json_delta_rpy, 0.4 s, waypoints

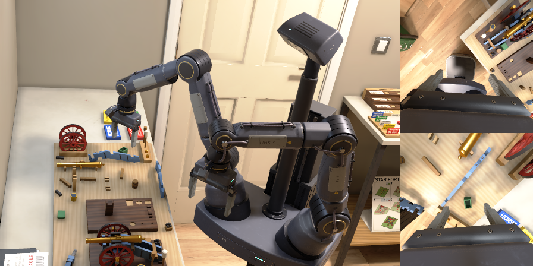R 69 -612 81, 0 0 -100, 0 -100 0, 82. L 371 -65 251, 0 0 -100, 0 -100 0, 110. Base. Camera 1512 482 1208, -76 -41 -50, -54 83 14

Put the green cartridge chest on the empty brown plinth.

{"right": {"position": {"x": -5.9, "y": -4.1, "z": -20.3}, "rotation": {"roll": -0.3, "pitch": -0.1, "yaw": 0.1}, "grip": 0.69}, "left": {"position": {"x": 0.2, "y": 0.0, "z": -0.1}}, "base": {"forward": 0.0, "left": -0.1, "turn_left": 0.0}}
